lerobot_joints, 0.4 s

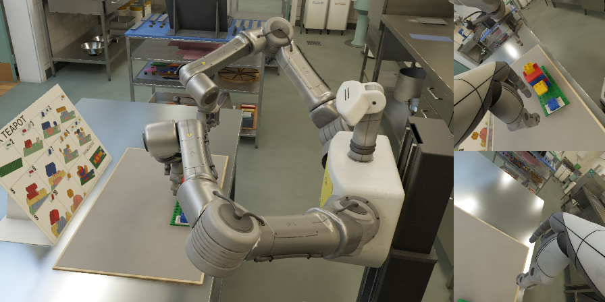R joints 131 58 -119 100 -73 101 -40, 532 -239 1007, 0 0 -100, 0 -100 0, 46, tips 12 8 134, 16 93 135, 7 47 80, -11 43 71. L joints 103 71 -74 119 126 -56 -16, 531 102 1023, 1 -1 -100, -12 99 -1, 22, tips 14 -24 134, 16 -77 135, 7 -47 79, -11 -44 71. Torso joints 546. Base. Camera 241 1046 1702, 14 -85 -50, -98 -18 3
{"right_j1.pos": 130.9, "right_j2.pos": 57.7, "right_j3.pos": -118.7, "right_j4.pos": 100.1, "right_j5.pos": -73.3, "right_j6.pos": 100.6, "right_j7.pos": -40.0, "right_grip.pos": 45, "right_thumb_x.pos": 11.6, "right_thumb_y.pos": 7.8, "right_thumb_z.pos": 133.7, "right_index_x.pos": 16.4, "right_index_y.pos": 93.5, "right_index_z.pos": 135.1, "right_middle_x.pos": 7.1, "right_middle_y.pos": 47.5, "right_middle_z.pos": 79.8, "right_ring_x.pos": -10.6, "right_ring_y.pos": 43.2, "right_ring_z.pos": 71.1, "left_j1.pos": 103.2, "left_j2.pos": 71.4, "left_j3.pos": -74.1, "left_j4.pos": 118.9, "left_j5.pos": 125.6, "left_j6.pos": -56.2, "left_j7.pos": -15.7, "left_grip.pos": 21, "left_thumb_x.pos": 14.3, "left_thumb_y.pos": -24.2, "left_thumb_z.pos": 133.9, "left_index_x.pos": 15.9, "left_index_y.pos": -77.3, "left_index_z.pos": 135.1, "left_middle_x.pos": 7.1, "left_middle_y.pos": -47.1, "left_middle_z.pos": 79.2, "left_ring_x.pos": -10.7, "left_ring_y.pos": -43.7, "left_ring_z.pos": 71.0, "t1.pos": 546.2, "forward.pos": 0.0, "left.pos": 0.0, "turn_left.pos": 0.0}

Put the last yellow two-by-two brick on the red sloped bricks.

{"right_j1.pos": 130.9, "right_j2.pos": 57.6, "right_j3.pos": -118.7, "right_j4.pos": 100.1, "right_j5.pos": -73.3, "right_j6.pos": 100.7, "right_j7.pos": -40.0, "right_grip.pos": 45, "right_thumb_x.pos": 11.4, "right_thumb_y.pos": 7.7, "right_thumb_z.pos": 133.6, "right_index_x.pos": 16.8, "right_index_y.pos": 94.0, "right_index_z.pos": 135.1, "right_middle_x.pos": 7.1, "right_middle_y.pos": 46.7, "right_middle_z.pos": 79.4, "right_ring_x.pos": -10.4, "right_ring_y.pos": 44.0, "right_ring_z.pos": 70.6, "left_j1.pos": 100.8, "left_j2.pos": 73.5, "left_j3.pos": -74.1, "left_j4.pos": 119.8, "left_j5.pos": 125.4, "left_j6.pos": -56.5, "left_j7.pos": -18.0, "left_grip.pos": 21, "left_thumb_x.pos": 13.7, "left_thumb_y.pos": -24.1, "left_thumb_z.pos": 133.8, "left_index_x.pos": 15.9, "left_index_y.pos": -77.3, "left_index_z.pos": 136.1, "left_middle_x.pos": 7.1, "left_middle_y.pos": -47.4, "left_middle_z.pos": 79.7, "left_ring_x.pos": -10.7, "left_ring_y.pos": -43.7, "left_ring_z.pos": 71.1, "t1.pos": 546.3, "forward.pos": 0.0, "left.pos": 0.0, "turn_left.pos": 0.0}
